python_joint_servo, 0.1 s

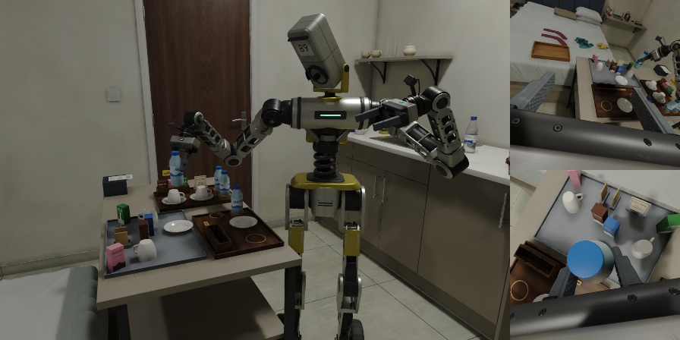R joints -29 36 74 123 -120 98 -4, 241 -573 243, 53 -22 -82, -37 -93 1, 47. L joints 48 37 -15 117 -81 73 -13, 426 84 446, 24 -93 -29, -96 -27 7, 110. Torso joints 476. Base. Camera 1488 -104 587, -96 -13 -26, -13 99 -1
right.servo_j([-0.514, 0.632, 1.286, 2.138, -2.096, 1.703, -0.077])
right.gripper.move(0.047)
left.servo_j([0.840, 0.654, -0.258, 2.041, -1.410, 1.277, -0.223])
left.gripper.move(0.110)
torso.move(0.476)
base.move(0.000, 0.000, 0.000)

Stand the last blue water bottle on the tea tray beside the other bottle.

right.servo_j([-0.578, 0.447, 1.294, 2.245, -2.053, 1.651, -0.224])
right.gripper.move(0.044)
left.servo_j([0.837, 0.654, -0.257, 2.043, -1.410, 1.276, -0.225])
